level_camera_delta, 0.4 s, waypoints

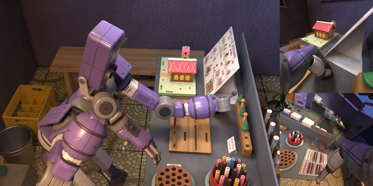R -25 887 701, 0 100 0, 92 0 -39, 96, tips 15 -12 123, 21 106 124, 4 106 125, -13 107 122. L 393 1318 1372, 42 82 39, 68 0 -73, 9, tips 15 -30 124, 15 -65 125, 6 -44 71, -10 -40 62. Base. Camera 2171, -2 66 75, 100 3 0

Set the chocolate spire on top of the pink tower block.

R500500500 L498483498500500500491t502483495i502516495m500500496r500499496 B500500500
